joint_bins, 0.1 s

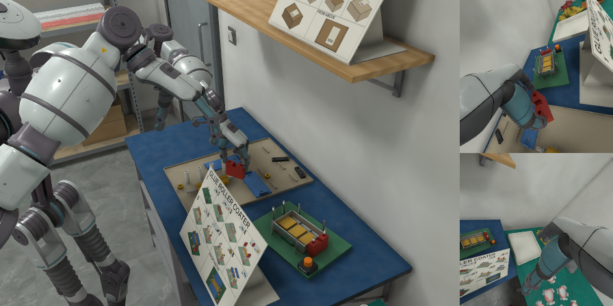R joints 105 38 -60 109 70 -106 61, 637 -105 645, 0 0 -100, 100 0 0, 119, tips 21 -14 152, 30 130 154, 6 130 155. L joints 74 85 -85 125 49 -46 48, 534 393 195, -1 -1 -100, -99 13 1, 46, tips 21 -12 153, 22 -102 155, 9 -55 79. Torso joints 560. Base. Camera 1058 -808 1118, -34 76 -56, 92 38 -6

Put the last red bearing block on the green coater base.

129 128 128 128 128 128 128 255 128 128 128 128 128 128 128 128 128 130 119 129 123 121 111 152 68 128 128 128 128 128 128 128 128 128 128 128 128 128
